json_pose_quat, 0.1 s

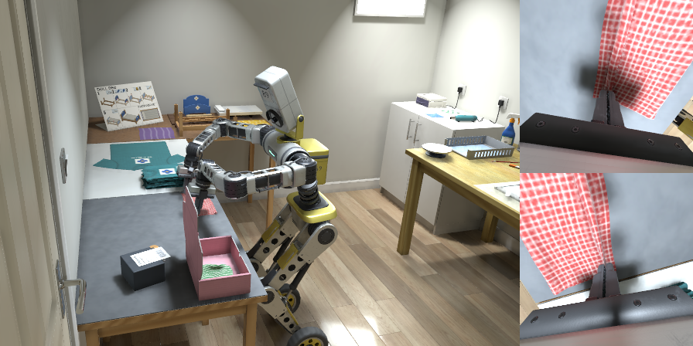R 452 -233 20, 20 2 -98, 98 5 20, 2. L 438 -13 19, 21 1 -98, -98 -5 -21, 2. Base. Camera 765 1812 955, -29 -88 -38, -95 30 4
{"right": {"position": [0.452, -0.233, 0.020], "rotation": [0.066, 0.686, 0.721, 0.075], "gripper": 0.002}, "left": {"position": [0.438, -0.013, 0.019], "rotation": [0.075, -0.721, 0.685, -0.071], "gripper": 0.002}, "base": [0.000, 0.000, 0.000]}

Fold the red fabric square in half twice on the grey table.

{"right": {"position": [0.452, -0.234, 0.020], "rotation": [0.070, 0.689, 0.718, 0.074], "gripper": 0.013}, "left": {"gripper": 0.013}}
